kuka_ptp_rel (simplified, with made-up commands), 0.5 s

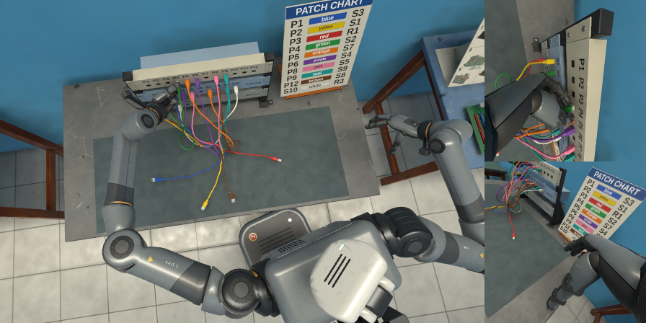R joints -52 50 53 138 97 -70 -3, 308 -419 224, -7 29 -95, 98 18 -2, 96, tips 17 -13 122, 29 106 123, 6 107 125, -18 107 121. L joints 74 67 -84 72 -46 33 -79, 739 170 294, 47 -87 -13, -29 -30 91, 21, tips 17 -28 124, 25 -67 124, 6 -65 124, -13 -40 66. Torso joints 677. Base. Camera 231 142 1196, 20 -8 -98, -40 -92 0

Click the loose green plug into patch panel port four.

R: PTP_REL {A1 -0.06, A2 -0.11, A3 0.26, A4 0.08, A5 0.16, A6 -0.14, A7 -0.03}
L: PTP_REL {A1 26.78, A2 2.12, A3 -27.03, A4 15.22, A5 -49.02, A6 -9.72, A7 47.27}
L: GRIP(20.9)
L: SET_index({index_x -0.9, index_y 7.6, index_z -0.5})
SET_torso({t1 -0.8})
SET_base({forward 0.1, left 0.0, turn_left -0.05})
